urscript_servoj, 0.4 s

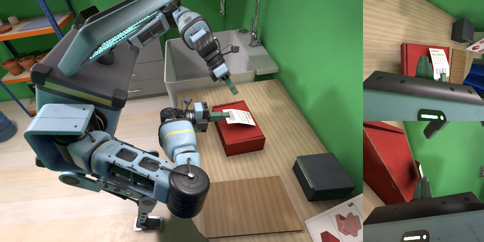R joints 111 31 -103 134 -11 -100 9, 524 -80 923, 99 7 -14, 14 0 99, 0. L joints 143 28 -105 106 80 -52 84, 576 20 954, 47 -38 -80, -11 -92 37, 0. Torso joints 329. Base. Camera 415 -632 1460, -7 72 -69, 99 -3 -14
servoj([1.9389, 0.5346, -1.7963, 2.3308, -0.1865, -1.7444, 0.1485]) # right
rq_move(255) # right
servoj([2.4912, 0.4885, -1.8272, 1.8457, 1.3991, -0.9134, 1.4732]) # left
rq_move(255) # left
set_torso([0.329])
set_base([0.000, 0.000, 0.0000])

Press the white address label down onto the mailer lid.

servoj([1.8780, 0.5259, -1.8575, 2.2971, -0.2780, -1.7393, 0.1854]) # right
servoj([2.4169, 0.2760, -1.8360, 1.6508, 1.3683, -0.8807, 1.5050]) # left
rq_move(254) # left
